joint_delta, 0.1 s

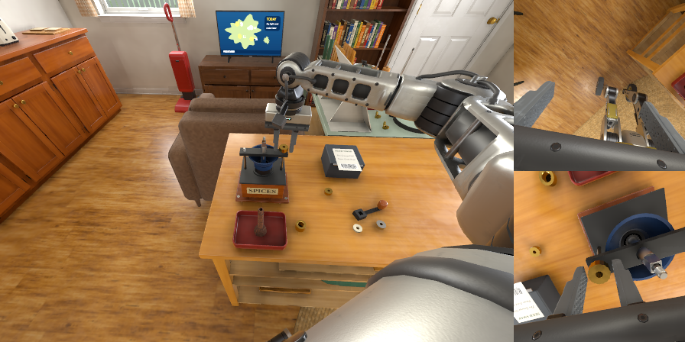R joints 77 55 -77 91 -98 92 -110, 480 -308 187, 0 0 -100, 57 82 0, 34. L joints -25 136 38 94 131 -90 30, 417 288 426, 0 0 -100, 0 -100 0, 110. Torso joints 452. Base. Head -27 46. Camera 112 -36 547, 62 -31 -72, -45 -89 0

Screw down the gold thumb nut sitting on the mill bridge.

R504500495499503498200500 B500500500
